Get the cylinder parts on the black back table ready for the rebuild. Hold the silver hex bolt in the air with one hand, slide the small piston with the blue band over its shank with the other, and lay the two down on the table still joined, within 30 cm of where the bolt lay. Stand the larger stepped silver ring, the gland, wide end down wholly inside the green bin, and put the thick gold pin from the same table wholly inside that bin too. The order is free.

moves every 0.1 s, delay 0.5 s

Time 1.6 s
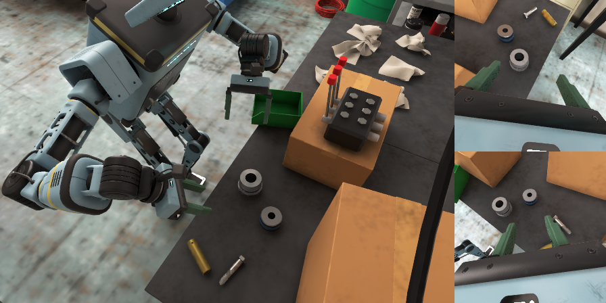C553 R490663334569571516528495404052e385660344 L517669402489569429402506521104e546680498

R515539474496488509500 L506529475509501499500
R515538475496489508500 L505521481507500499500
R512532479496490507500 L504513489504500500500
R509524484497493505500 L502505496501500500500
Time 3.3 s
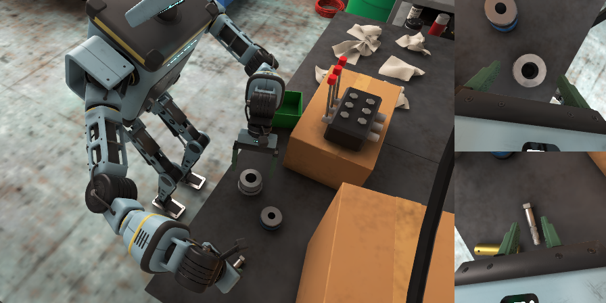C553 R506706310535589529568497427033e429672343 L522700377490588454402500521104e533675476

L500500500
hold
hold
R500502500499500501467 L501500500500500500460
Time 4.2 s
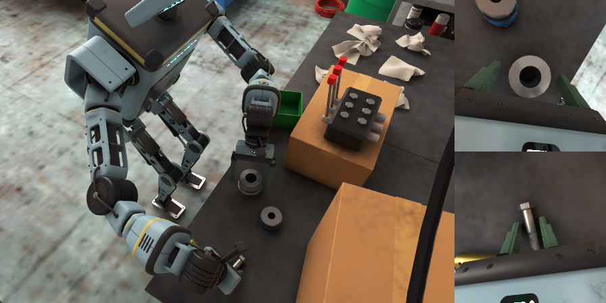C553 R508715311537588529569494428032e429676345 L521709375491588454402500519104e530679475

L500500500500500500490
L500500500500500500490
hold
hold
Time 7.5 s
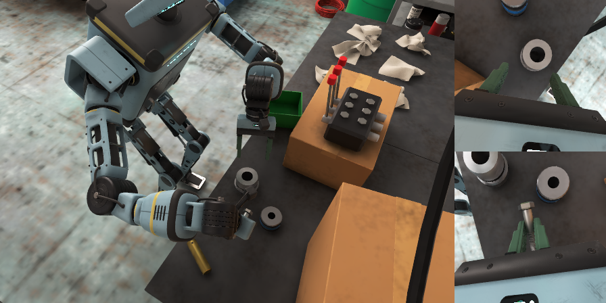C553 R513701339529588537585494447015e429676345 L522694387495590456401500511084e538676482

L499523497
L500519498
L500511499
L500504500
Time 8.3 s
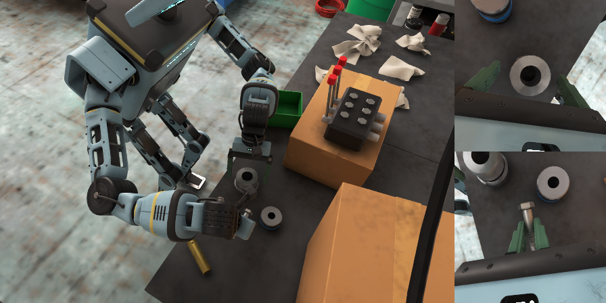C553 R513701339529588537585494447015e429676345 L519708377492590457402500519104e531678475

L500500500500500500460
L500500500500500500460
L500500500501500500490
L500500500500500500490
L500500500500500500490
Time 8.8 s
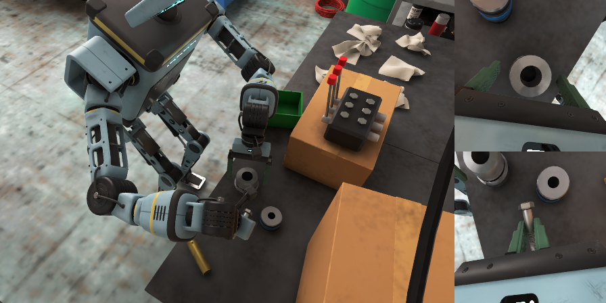C553 R513701339529588537585494447015e429676345 L519708377492590457402500519097e531678475

hold
hold
hold
hold
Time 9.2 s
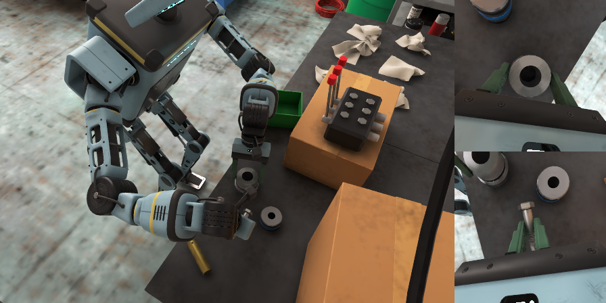C553 R513701339529588537585494447015e429676345 L519708377492590457402500519073e531678475

L500489502500499500500
R500500502 L501477505
R500500512 L504465511500498500500
R500500526 L507460520500495500500e512491509
R501500540 L513467531500492500500
R502501549500501500500 L518480540500490500500
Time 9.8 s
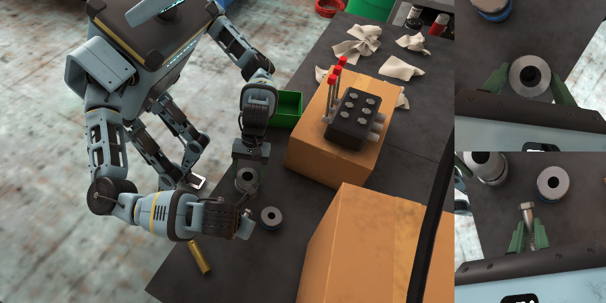C553 R513701339529588537585494447015e429676345 L519708377492590457402500519073e531678475

R503501555 L522489545500489500500
R502501556 L522493546500489500500
R501504554500501501500 L521493546500488500500
R502508551 L521494547500488500500
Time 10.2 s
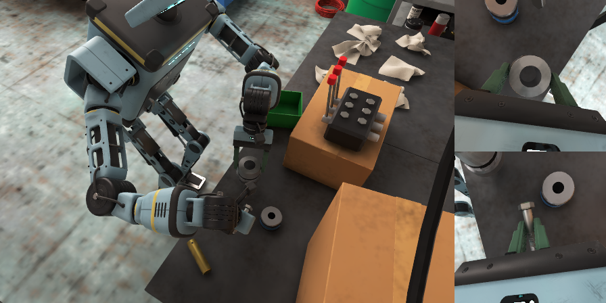C553 R513701344529588537585494447015e427677345 L520696382494590457401500514073e535674477

R501519536 L523494547500488500500e517501541
R500530519 L524494547500488500500e518495545
R499528506 L524494546500488500500e515494544
R500519501 L524494546501488500500e514488547
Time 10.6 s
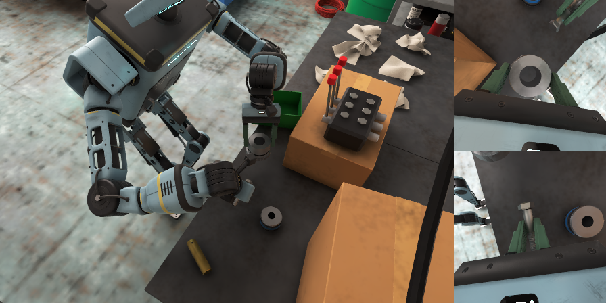C553 R515702367529589536584494446015e427682347 L529690400501590456400500498073e544677491

R500509499 L526496545501488500500e511488548
L528496544500488500500
L528498541500488501500
L528498536500489500500
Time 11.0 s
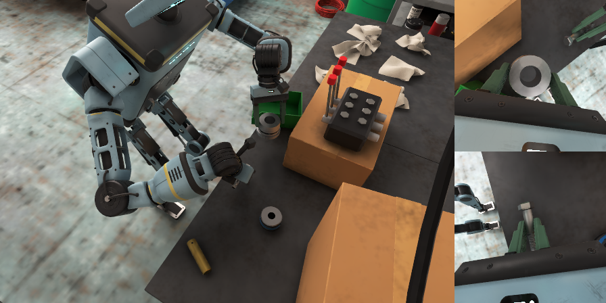C553 R515710383529589535584495445015e428688350 L539687421509590457402500480073e551677509

L523499528500492500500
L516499520500494500500
L508499510
hold
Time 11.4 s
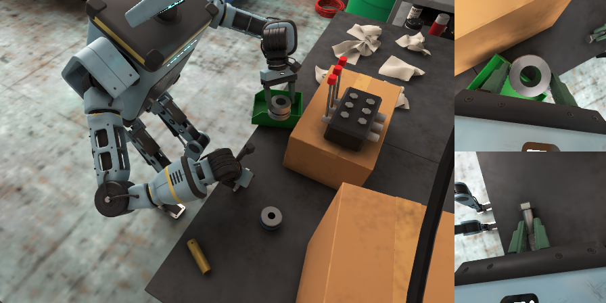C553 R515715383529589535584494445015e427690351 L552686442517590460408500461073e556674533

L500499500
hold
R500500500
hold
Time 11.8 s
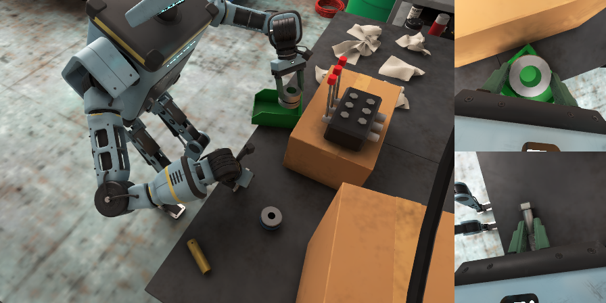C553 R515715383529589535584494445015e427690351 L561686453521590462413500451073e555673541

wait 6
R500499500500500500515 L500499500500499500500
R500500500 L499500501500496500500
L498503503500493499500
L498509504500490499500
R499499500 L498516504500488500500
R499489500500502500500 L498528503500492500500
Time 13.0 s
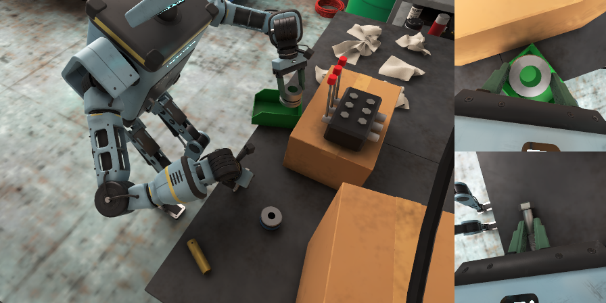C553 R515715383529589536584495445015e427690351 L561686453522590462413500450073e555673542

R499478498500504500500 L498536502500497500500
R498472494500508500500 L499533501500499500500
R497471491500513500500 L500526501
R495480489501517501500 L500518500
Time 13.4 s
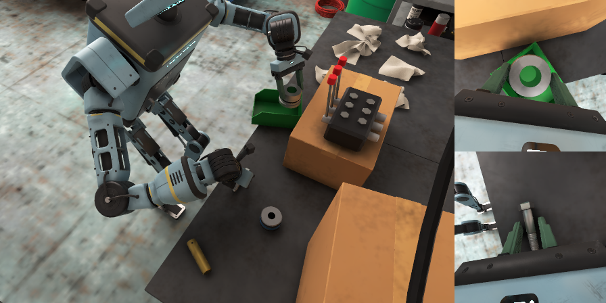C553 R515715383529589536584495445030e427690351 L561688454526590464419501442073e554674542

R494489487501518501526 L499512500
R494495486500518501500 L499505500
R494497486500518500500
R493500486501518500500
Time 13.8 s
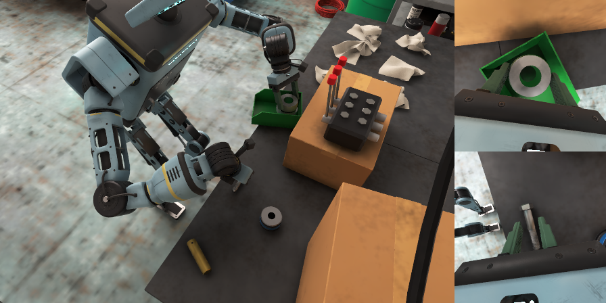C553 R515707382531589533580495440030e427687349 L561702455528590467423500436073e551681545

R493501486501519501500
R494500485501519501500
R493500486500518501500
R493500486500518501500
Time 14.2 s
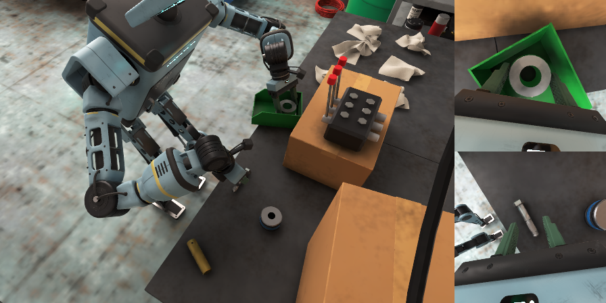C553 R512701376538589525561496421053e423684347 L561708455529590466423500436073e550683546

R493500485500518501500
R492501485501518500500
R492501485501519500500
R492500483500519501500
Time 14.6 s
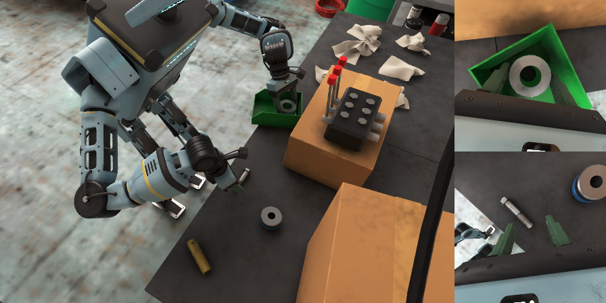C553 R509701369544589513533498406056e415683346 L561708455528590466423500436073e550683547

R492500483500518501500
R491500483501518501500
R489501482501518501500
R489501480500518501500
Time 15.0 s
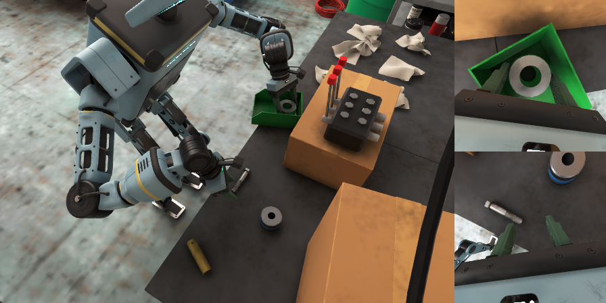C553 R506701364545589503509499400056e412682346 L561708455528590466423500436073e550683547

R489501480500518501500
R488501478501519501500
R487501477501519502500
R486501475501518502500
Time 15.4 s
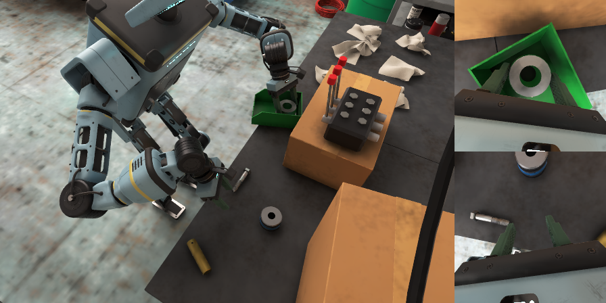C553 R502701356544590492481500402056e409681345 L561708455528590466423500436073e550683547

R485501473500518502500
R483502470500519502500
R483502468501518502500
R482501467501518501500
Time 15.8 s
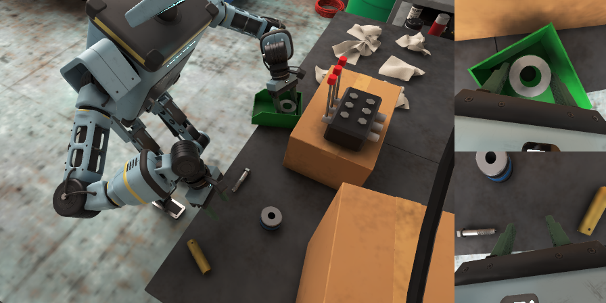C553 R497702347539590481454501411056e405680345 L561708455528590466423500436073e550683547

R483502470501517501500
R486501476501513502500
R491500483500509501500
R495500491500505500500
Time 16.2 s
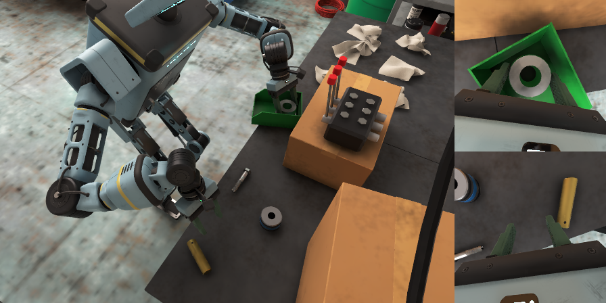C553 R491702336530592473431501427056e402678345 L561708455528590466423500436073e550683547

hold
hold
hold
L500499500500500500500
